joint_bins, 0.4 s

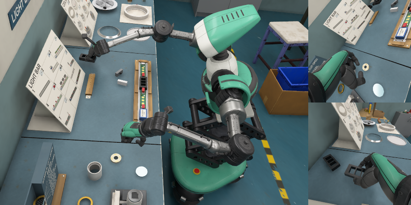R joints 121 6 -118 41 -109 88 -35, 790 -207 833, 52 -9 -85, -17 -99 0, 22, tips 15 21 124, 15 71 125, 6 45 63, -10 42 56, -22 42 51. L joints 129 89 -88 95 109 -78 -27, 524 443 920, -1 0 -100, -83 56 1, 11, tips 17 -29 106, 18 -65 108, 7 -44 74, -10 -40 66, -21 -39 59. Torso joints 93. Base. Camera 569 1168 1852, -10 -71 -69, -99 2 12

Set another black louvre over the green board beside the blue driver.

160 171 130 244 118 124 148 17 128 128 128 128 128 128 128 128 128 128 128 128 128 128 128 128 128 128 128 128 128 128 27 128 128 128 128 128 128 128 128 128 128 128 128 128 128 128 128 128 128 128
